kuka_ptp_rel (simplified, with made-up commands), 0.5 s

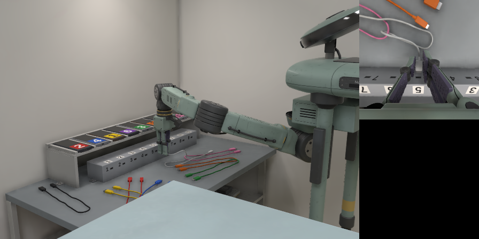R joints -62 109 88 86 -109 -92 -31, 759 163 61, 2 1 -100, -11 99 0, 15. Torso joints 586. Base. Camera -376 1259 570, 67 -70 -23, -73 -69 -2

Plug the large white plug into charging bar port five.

PTP_REL {A1 1.41, A2 -0.27, A3 0.34, A4 -2.06, A5 0.33, A6 -0.31, A7 0.15}
GRIP(0.4)
